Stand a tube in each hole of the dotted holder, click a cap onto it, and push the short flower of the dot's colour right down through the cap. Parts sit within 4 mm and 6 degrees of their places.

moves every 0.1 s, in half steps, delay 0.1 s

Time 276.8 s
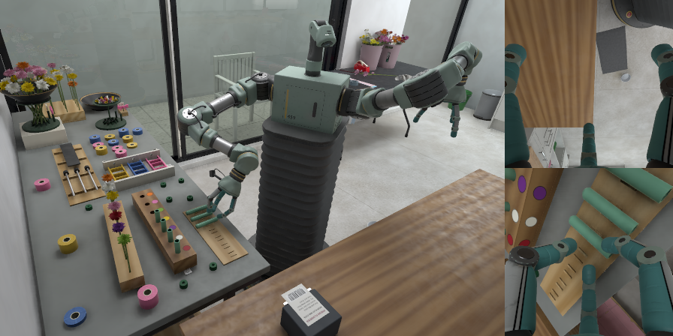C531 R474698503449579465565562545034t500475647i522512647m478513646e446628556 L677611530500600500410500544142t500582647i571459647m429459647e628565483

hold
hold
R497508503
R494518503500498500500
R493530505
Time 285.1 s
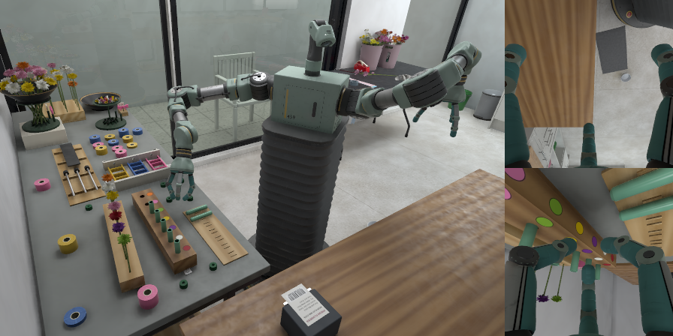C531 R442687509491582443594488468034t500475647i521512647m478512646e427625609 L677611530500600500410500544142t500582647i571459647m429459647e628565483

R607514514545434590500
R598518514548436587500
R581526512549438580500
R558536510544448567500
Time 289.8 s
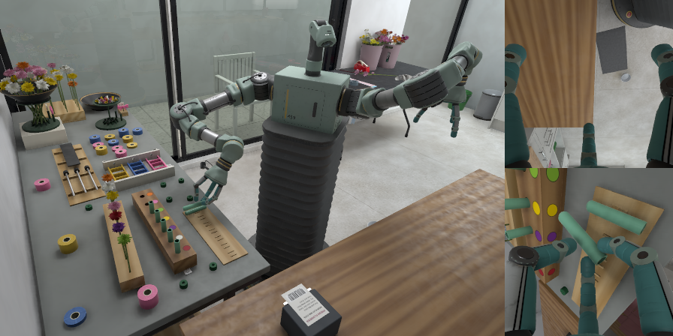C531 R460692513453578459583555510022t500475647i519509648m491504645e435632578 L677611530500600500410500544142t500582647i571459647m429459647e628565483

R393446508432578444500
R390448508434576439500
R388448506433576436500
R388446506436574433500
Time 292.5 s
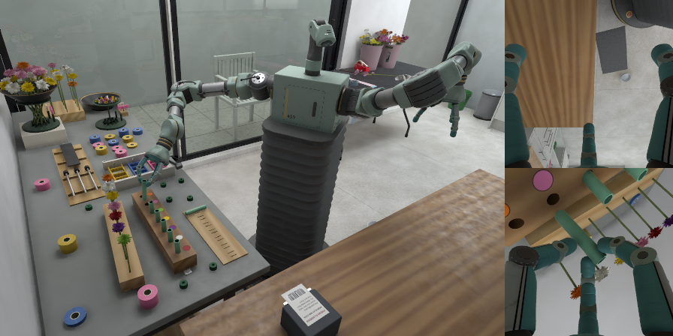C531 R408675515466561428492422438022t500475647i519509648m491504645e428623627 L677611530500600500410500544142t500582647i571459647m429459647e628565483

R502512504494502486500
R502514504
R501514501
R501516501
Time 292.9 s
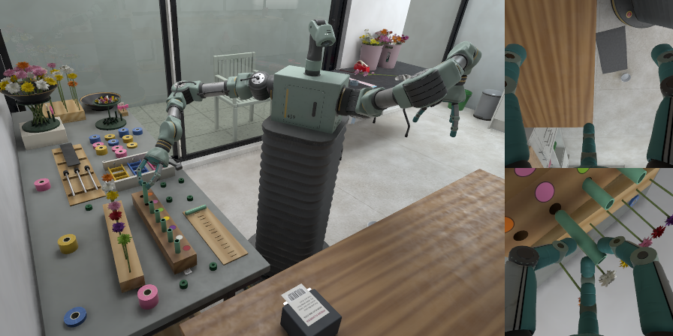C531 R408678516469560426485421441022t500475647i519509648m491504645e428624627 L677611530500600500410500544142t500582647i571459647m429459647e628565483

R501516501
R501520501
R501528501
R501536501e501514490
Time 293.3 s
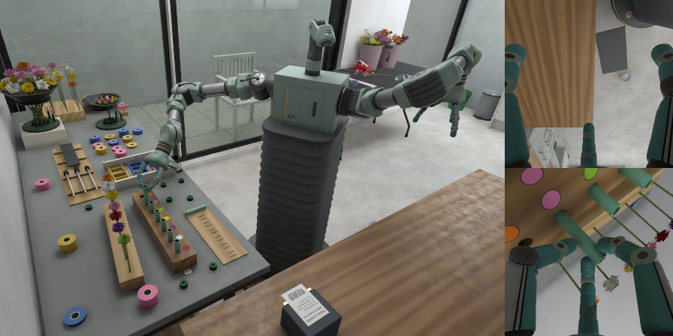C531 R408682516470560426485421441022t500475647i519509648m491504645e428625627 L677611530500600500410500544142t500582647i571459647m429459647e628565483

R501540501
R501536501
R501528501
R503516503
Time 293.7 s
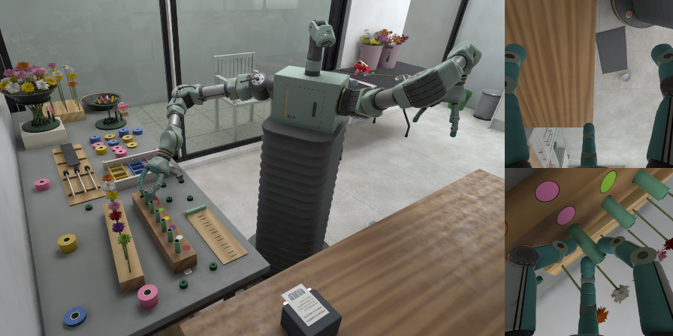C531 R408689516470560426485421441022t500475647i519509648m491504645e429628625 L677611530500600500410500544142t500582647i571459647m429459647e628565483

hold
hold
hold
hold
Ri496499499m502500499
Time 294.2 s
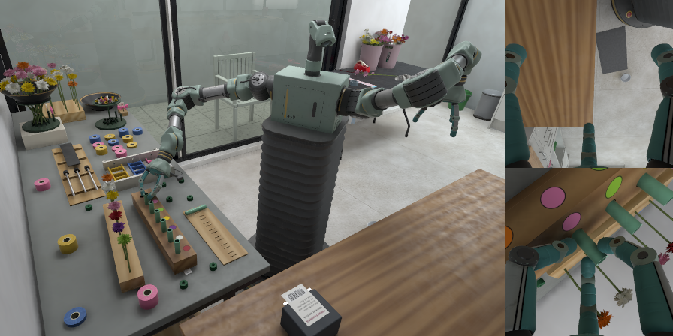C531 R408690516469560426485421441022t500475647i519509648m491504645e429629625 L677611530500600500410500544142t500582647i571459647m429459647e628565483

R500492503i500499500m500499500
R505474510t500498500i501501500m499501500
R509456517500496503500t500497500i503501500m498502500
R521452519508490512500t500496500i503502500m497503500
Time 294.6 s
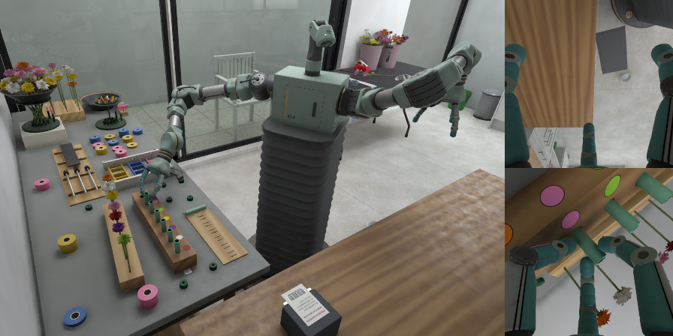C531 R408689516469561426485421441024t500474647i520510648m489504645e429629625 L677611530500600500410500544142t500582647i571459647m429459647e628565483

R533468517518478527500t500499500
R551490512532464548500t500503500i502502499m492506501
R567506507543450566500i500502498m492506501
R579512505550438578500t500502500m493505501
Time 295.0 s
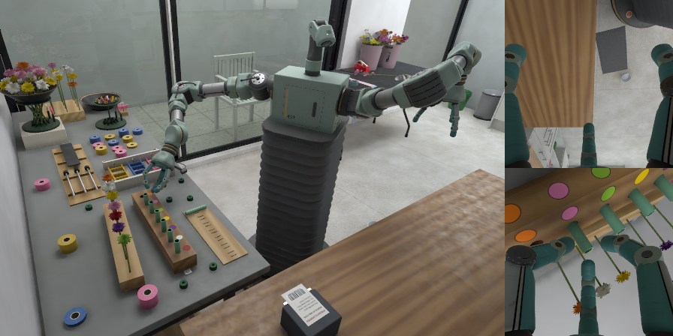C531 R414684519468564430509428431031t500474647i523511648m484508645e428624628 L677611530500600500410500544142t500582647i571459647m429459647e628565483

R587516506555432582500i499501499
R587516509559430581500
R588516507560428579500e498514431
R585516507563426576500
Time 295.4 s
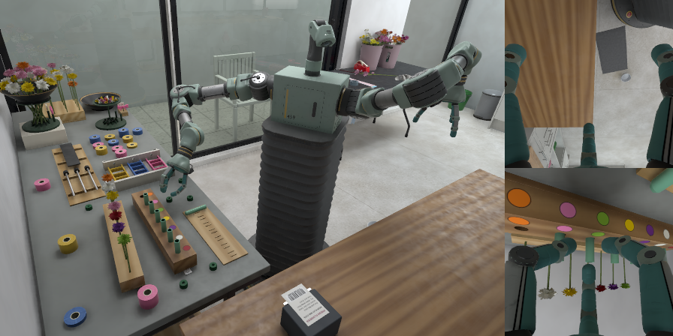C531 R428687520463570439563471428034t500475647i522513647m479512646e428627621 L677611530500600500410500544142t500582647i571459647m429459647e628565483

R585516507566424574500
R585516507567424569500
R587516506570422566500
R584516506569422563500
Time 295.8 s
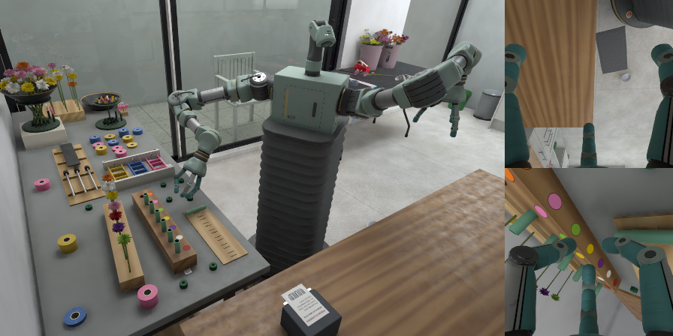C531 R443691521457575450589528465034t500475647i522513647m479512646e428629607 L677611530500600500410500544142t500582647i571459647m429459647e628565483

R584516506571422559500
R575516507566428552500
R565514506557438544500
R541520505540458531500
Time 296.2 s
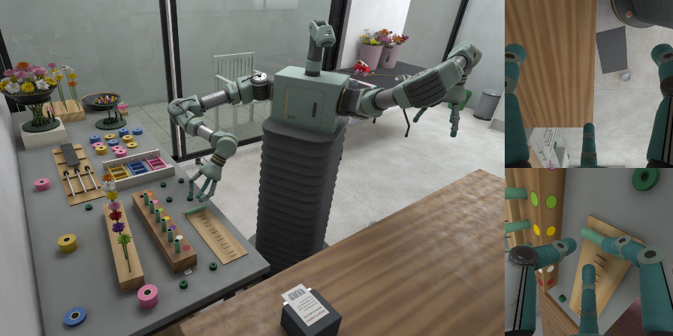C531 R457694522451579462577559524034t500475647i522513647m479512646e431632589 L677611530500600500410500544142t500582647i571459647m429459647e628565483

R523524505522476517500
R507520504510490507500
hold
hold
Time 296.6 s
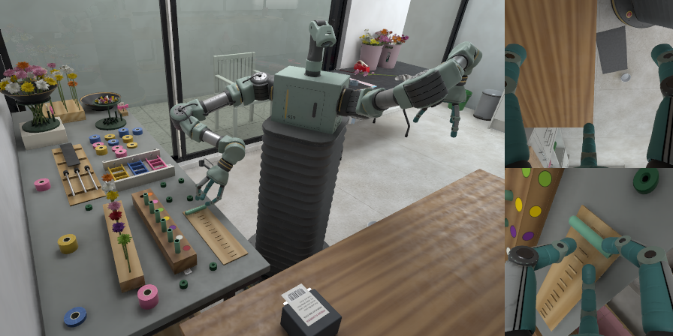C531 R461698522449579466565562544034t500475647i522513647m479512646e435634580 L677611530500600500410500544142t500582647i571459647m429459647e628565483

hold
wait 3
R497498503
hold
hold
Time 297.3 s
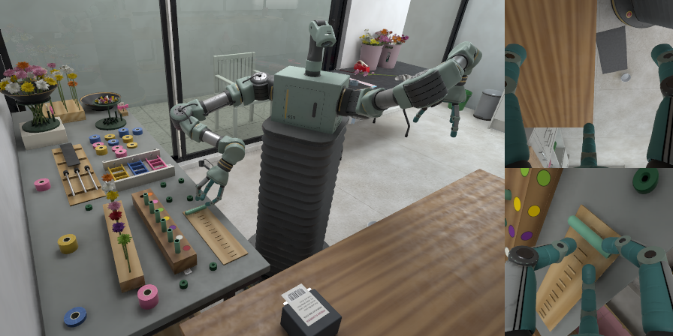C531 R461698522449579466565562544034t500475647i522513647m479512646e435634580 L677611530500600500410500544142t500582647i571459647m429459647e628565483

hold
R496508502500498500500
R494518503499496501500
R494528503e502512507
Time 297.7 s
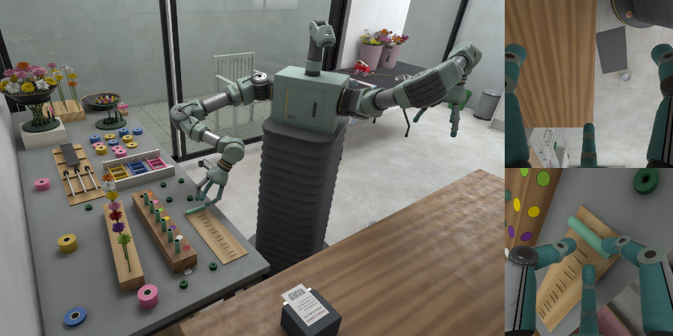C531 R461699522449579466565561545034t500475647i522513647m479512646e435634580 L677611530500600500410500544142t500582647i571459647m429459647e628565483

R497530503499498499500e504510501
R499526501
R501522501
R501512501500500500500
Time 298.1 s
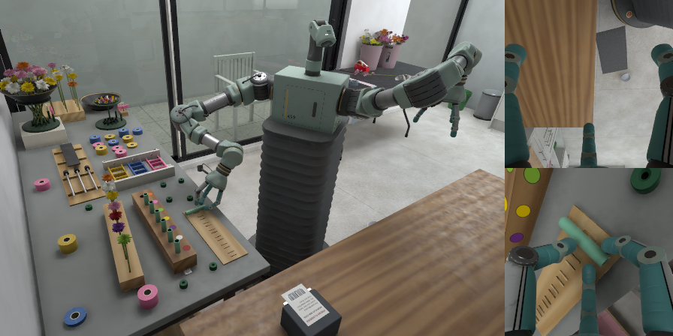C531 R460704522450579464565562545034t500475647i522513647m479512646e435636581 L677611530500600500410500544142t500582647i571459647m429459647e628565483

hold
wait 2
Ri494497501m506497501
Ri493496500m508496499
Ri492496499m508495499
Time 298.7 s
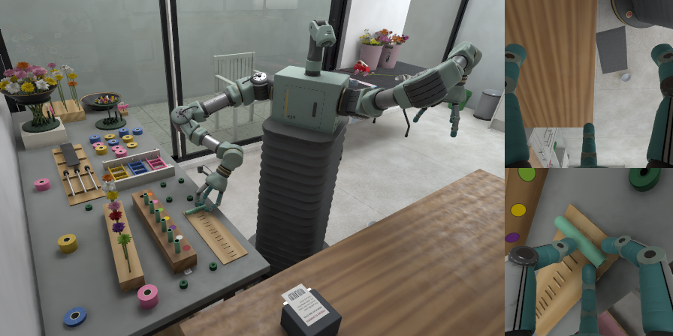C531 R460705522450579465565562545033t500475647i521512647m480512646e435637581 L677611530500600500410500544142t500582647i571459647m429459647e628565483

Ri490494497m510494497
Ri490494496m509495497
Ri489495495m510496496
Ri490498496
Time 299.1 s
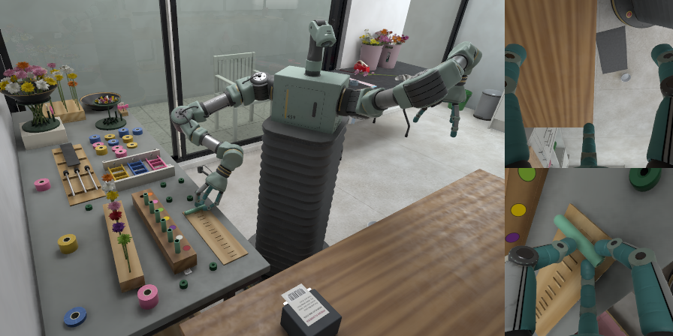C531 R460705522450579465565562545022t500475647i515507646m486506646e435637581 L677611530500600500410500544142t500582647i571459647m429459647e628565483

Rm509499497
hold
hold
R500476503
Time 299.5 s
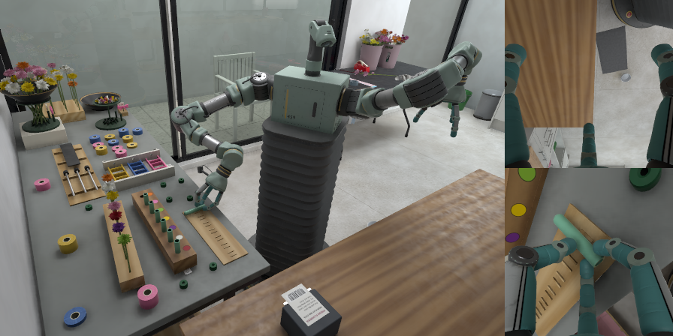C531 R460705522450579465565562545021t500475647i515506646m486505646e435637581 L677611530500600500410500544142t500582647i571459647m429459647e628565483

R500454503496504499500
R497438503487514491500
R493438505475530483500
R479436505459548468500
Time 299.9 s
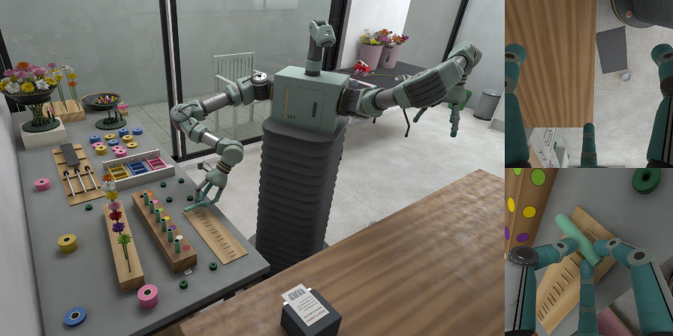C531 R460700522450578464566562542021t500475647i515506646m486505646e434634582 L677611530500600500410500544142t500582647i571459647m429459647e628565483

R465438506446562459500
R444442508438572449500
R428452510437576445500
R413460510437578442500
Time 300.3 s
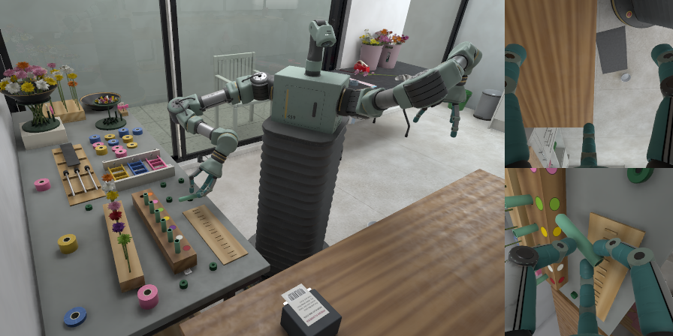C531 R455690522453578457586551500021t500475647i515506646m486505646e430631592 L677611530500600500410500544142t500582647i571459647m429459647e628565483

R404466510437576442500
R400468509438576441500
R400470512439574439500
R401470510440574435500
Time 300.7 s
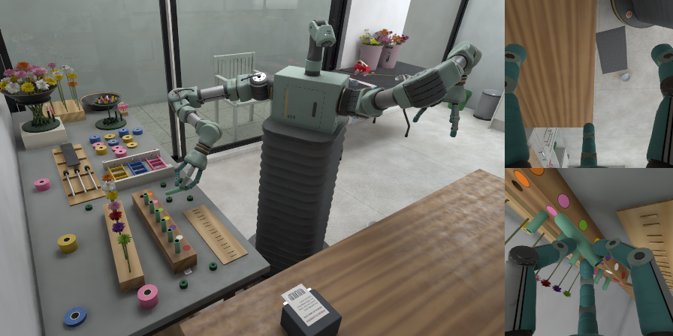C531 R439683524457574448583510446021t500475647i515506646m486505646e427626612 L677611530500600500410500544142t500582647i571459647m429459647e628565483

R401468510442572433500
R401468510442570430500
R401470510443568429500
R404470510443566426500
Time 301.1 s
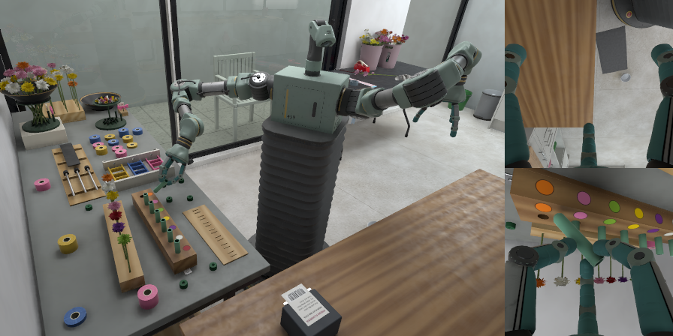C531 R422678525461570440547459422021t500475647i515506646m486505646e428621627 L677611530500600500410500544142t500582647i571459647m429459647e628565483

R407470510446564429500
R421476509453554436500
R437482507462544449500
R462498503476528467500
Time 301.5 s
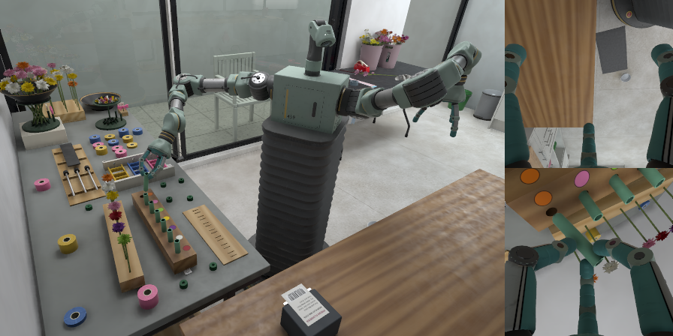C531 R406674527464564432492426434021t500475647i515506646m486505646e429617635 L677611530500600500410500544142t500582647i571459647m429459647e628565483

R482512502486516482500
hold
R501508501
hold
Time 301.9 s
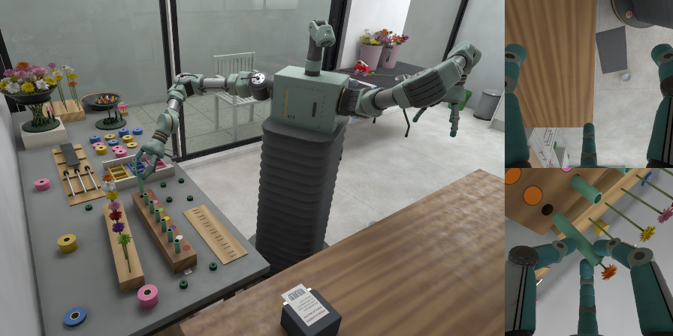C531 R400675528465562429472421445021t500475647i515506646m486505646e429617636 L677611530500600500410500544142t500582647i571459647m429459647e628565483

hold
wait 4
R504496501
hold
hold
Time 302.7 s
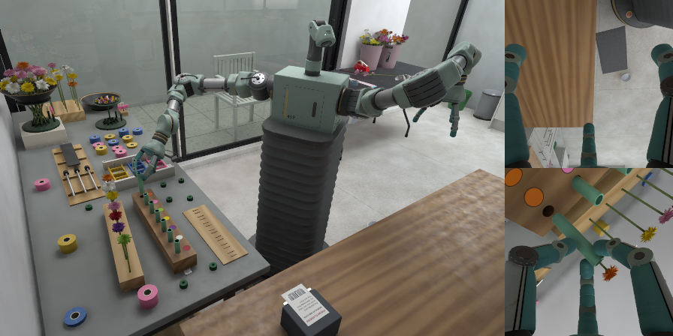C531 R400675528465561429473421445021t500475647i515506646m486505646e429617636 L677611530500600500410500544142t500582647i571459647m429459647e628565483

hold
R500506500500500503500
R500516500503500506500
R500522500
R500520500502500504500
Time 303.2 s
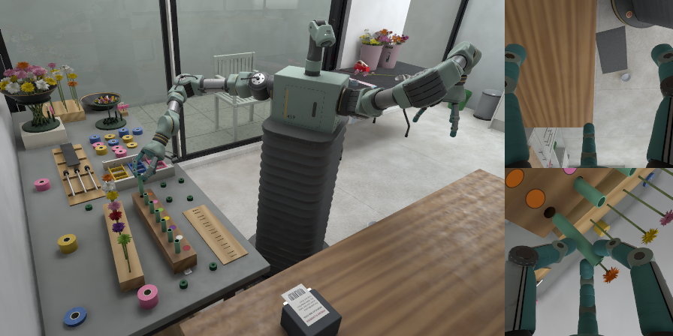C531 R400677527464561430474421444021t500475647i515506646m486505646e429618636 L677611530500600500410500544142t500582647i571459647m429459647e628565483

R500516500
R501516501e498504490
R503522503
R503528503
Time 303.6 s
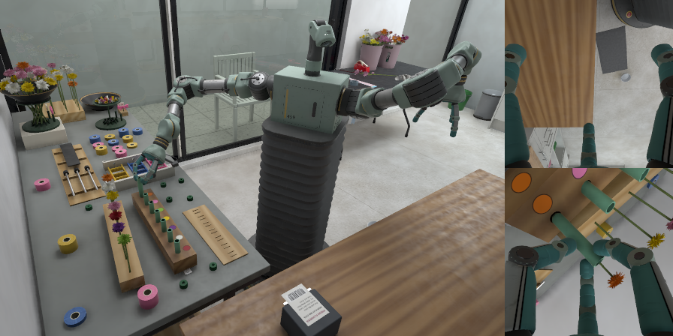C531 R400681527463561430475421444021t500475647i515506646m486505646e429620634 L677611530500600500410500544142t500582647i571459647m429459647e628565483

R501536501
R501540501
R501536501
R503530503
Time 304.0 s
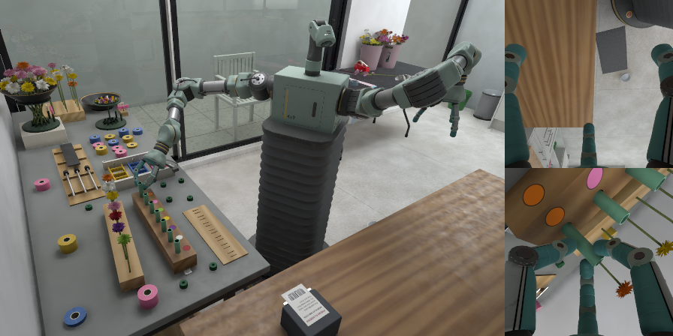C531 R400687527463561430475421444021t500475647i515506646m486505646e429622633 L677611530500600500410500544142t500582647i571459647m429459647e628565483

R501516501
hold
hold
hold
R501496501i495499498m505499498
